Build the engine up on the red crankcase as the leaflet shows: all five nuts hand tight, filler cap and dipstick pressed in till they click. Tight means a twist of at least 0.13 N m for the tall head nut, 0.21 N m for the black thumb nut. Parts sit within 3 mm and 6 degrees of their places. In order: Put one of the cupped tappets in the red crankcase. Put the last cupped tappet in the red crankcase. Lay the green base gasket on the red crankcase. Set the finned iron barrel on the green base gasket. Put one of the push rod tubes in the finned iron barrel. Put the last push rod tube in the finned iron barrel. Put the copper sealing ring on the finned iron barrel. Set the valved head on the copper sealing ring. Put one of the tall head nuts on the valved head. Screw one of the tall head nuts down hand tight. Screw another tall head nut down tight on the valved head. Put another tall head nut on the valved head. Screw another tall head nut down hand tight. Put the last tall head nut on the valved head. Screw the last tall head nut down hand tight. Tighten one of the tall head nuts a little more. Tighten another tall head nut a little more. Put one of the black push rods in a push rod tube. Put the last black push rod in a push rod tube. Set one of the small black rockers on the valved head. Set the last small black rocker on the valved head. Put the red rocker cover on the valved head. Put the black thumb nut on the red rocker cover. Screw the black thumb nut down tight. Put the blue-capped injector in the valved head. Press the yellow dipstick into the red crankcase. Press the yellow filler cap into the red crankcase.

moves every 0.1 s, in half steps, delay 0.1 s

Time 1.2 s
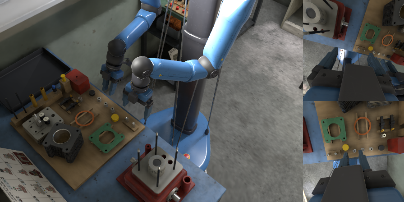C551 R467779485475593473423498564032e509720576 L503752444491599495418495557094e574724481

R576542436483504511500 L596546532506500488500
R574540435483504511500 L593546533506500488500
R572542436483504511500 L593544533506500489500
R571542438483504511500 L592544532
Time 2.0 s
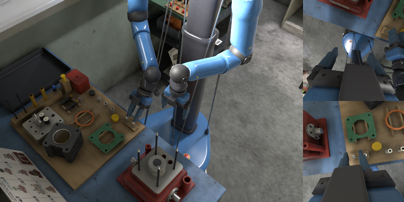C551 R492798464461582458426500567032e496724562 L544773459499600500418499557094e610721503

R502514501 L591544534
R499506502 L589544533
R497504501 L589544533
L590544531
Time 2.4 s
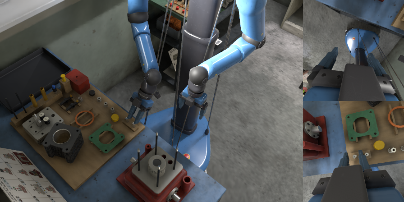C551 R492800464461582458426500567032e496724562 L561781465499600500418499557094e621714515

L577538526
L557528521
L534516513
hold
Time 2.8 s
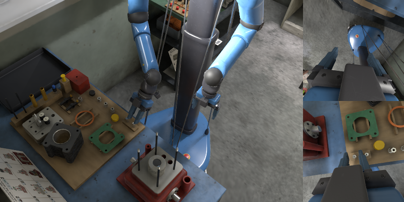C551 R492800464461582458426500567032e496724562 L576789471499600500418499557094e619706534

hold
hold
hold
hold
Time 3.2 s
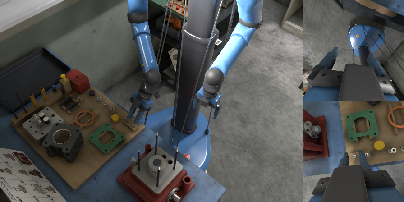C551 R492800464461582458426500567032e496724562 L576789471500600500418500557094e619706534

R501512498
R499526497
R499532497
R501530498
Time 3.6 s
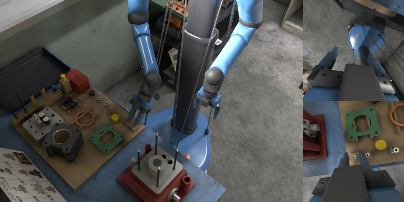C551 R492804464461582458426500567032e496724560 L576789471500600500418500557094e619706534

R502518501
R502506501
R500500500
R500498500500500500468
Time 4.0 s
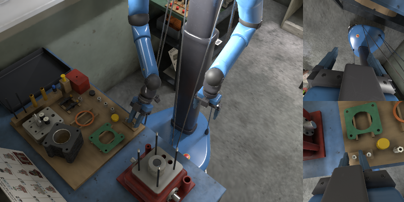C551 R492807464461582458426500567032e496724559 L576789471500600500418500557094e619706534

hold
hold
hold
hold
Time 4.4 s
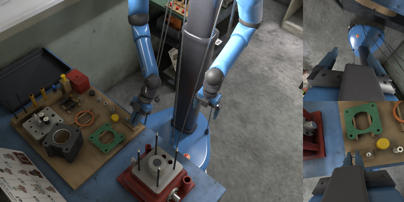C551 R492807464461582458426500567013e496724559 L576789471500600500418500557094e619706534

hold
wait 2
R500480500
R499460497
R498448483
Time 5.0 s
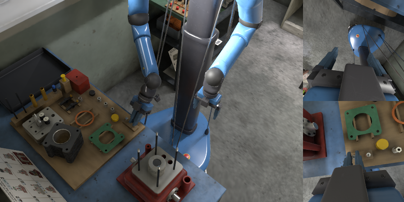C551 R492802464462582458426500567013e496724560 L576789471500600500418500557094e619706534

R496446464
R497444444
R497450431 L501500498
R497464424
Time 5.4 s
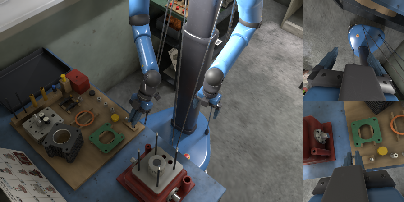C551 R491791453461582458426500567013e498725554 L576789471500600500418500557094e619706534

R497482424
R496494439
R497498458
R499500479
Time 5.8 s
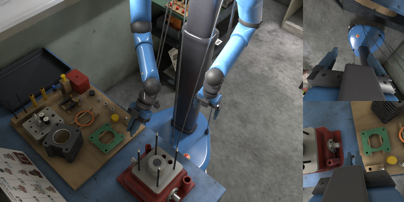C551 R491789440461582458426500567013e500725543 L576789471500600500418500557094e619706534

hold
hold
hold
B499500501
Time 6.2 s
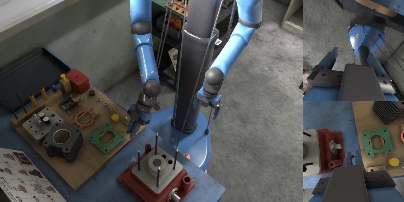C551 R491789438461582458426500567013e500724540 L576789471500600500418500557094e619706534

B495500510
B487499527
B478498543
B472497554
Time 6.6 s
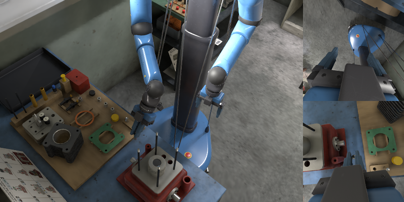C551 R498789437464582456422500563013e502724541 L581789475500600500415500552094e620706539

B470497558
B472497555
B477498545
B486498529
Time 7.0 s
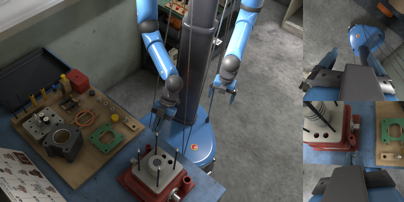C551 R523788443472582449412500548013e508724543 L599789495499600499407500536094e624706565

hold
hold
hold
hold
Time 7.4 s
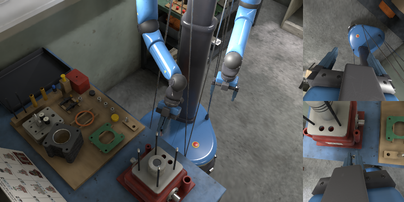C551 R524789442474582450411500546013e508724543 L599789495500600500406500534094e624706568

hold
hold
hold
hold
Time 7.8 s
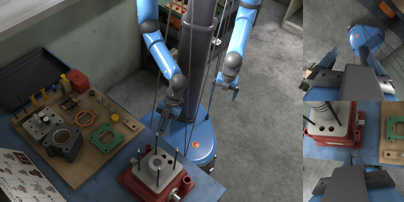C551 R525789443473582449411500546013e508724543 L600789496500600500406500535094e624706567

hold
hold
R505480478
R510460455
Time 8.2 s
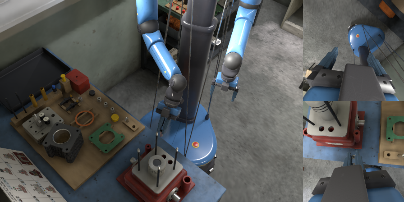C551 R525789442473582450411500546013e508724544 L599789495500600500406500535094e624706568

R514446435
R516444421
R517446410
R518456405
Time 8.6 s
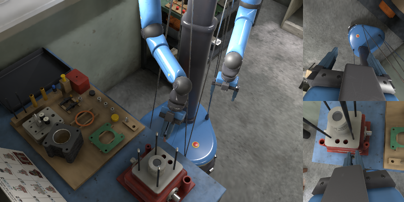C551 R528777427473582449411500546013e513722532 L599789496500600500406500535094e624706568

R518474405500498500500
R517492412
R513512441
R505528473
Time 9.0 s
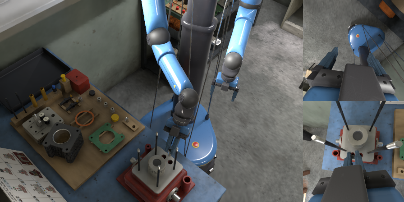C551 R533774406473582449411500546013e520713510 L599789495500600500406500535094e624706568

R501530494
R500518500
R501510503
R499506502
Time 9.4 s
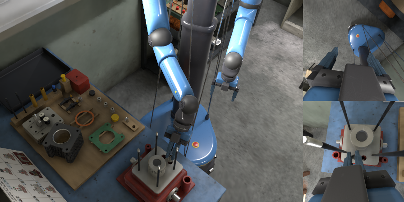C551 R533778405474582449411500546013e521712508 L599789496500600500406500535094e624706568

R500504500
hold
hold
hold
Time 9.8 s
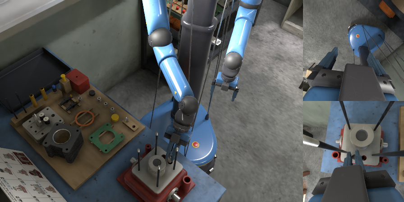C551 R533779405474582449411500546013e521712508 L599789495500600500406500535094e624706568

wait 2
R502504501501500498500
R504508502502500496500
R502510501
R500512500
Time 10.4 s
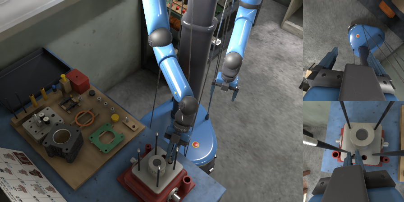C551 R533780405475583450411501546013e521712507 L599789495500600500406500535094e624706568

R500514500
R500512500
hold
hold
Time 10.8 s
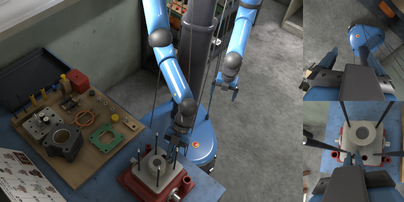C551 R533783405475583450411501546013e521711506 L599789495500600500406500535094e624706568

hold
hold
R501510503
R501518503
R500518500
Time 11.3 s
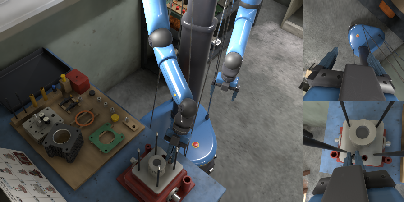C551 R533784405475583450411501546013e521711506 L599789495500600500406500535094e624706568

R500514500
hold
hold
hold
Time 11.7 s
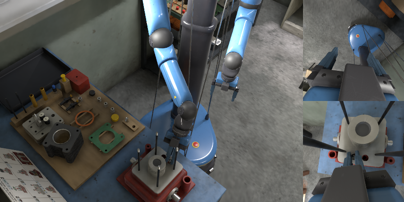C551 R533787405475583450411501546013e522710505 L599789495500600500406500535094e624706568

R499500502
hold
R501500503
hold
hold
R501500503502500501511
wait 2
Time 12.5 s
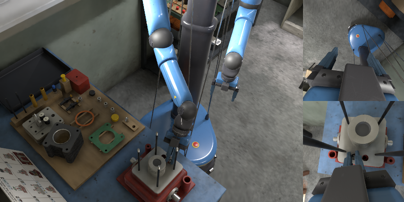C551 R533787405475583450411501546013e522710505 L599789495500600500406500535094e624706568

hold
hold
hold
hold
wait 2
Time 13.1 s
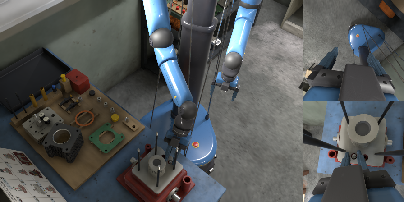C551 R533787405475583450411500546024e522710505 L599789495500600500406500535094e624706568

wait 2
R504472505
R508450515498500499500
R495462545
R479488575500500500508
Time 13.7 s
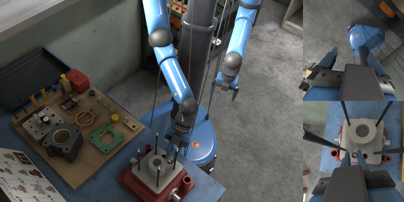C551 R534782406475583450411501546024e521712508 L599789495500600500406500535094e624706568

R469506594
R463516602
R458520602499500502500
R453520599
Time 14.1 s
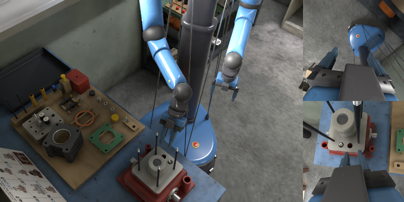C551 R526782428475583450411501546032e511723534 L599789496500600500406500535094e624706568

R447520594
R440522590
R432520584
R425518578
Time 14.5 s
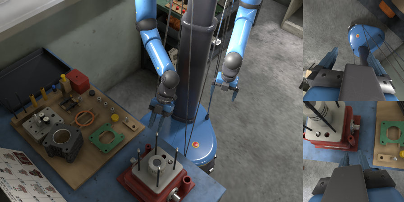C551 R516786446475582449411501546032e505725550 L599789495500600500406500535094e624706568

R419520573
R416520567499500502500
R414518561
R419520560
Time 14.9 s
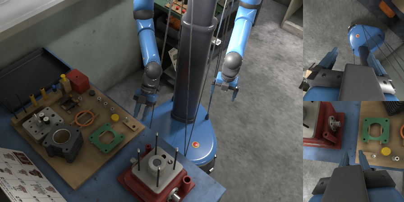C551 R495790463475582449411501545032e504723572 L599789496500600500406500535094e624706568

R441530544
R465538525
R484532510
R496520503
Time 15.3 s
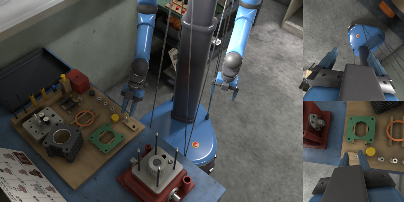C551 R484797471474582449411500545032e507722575 L599789496500600500406500535094e624706568

R500512500
R500506500
R500502500
hold
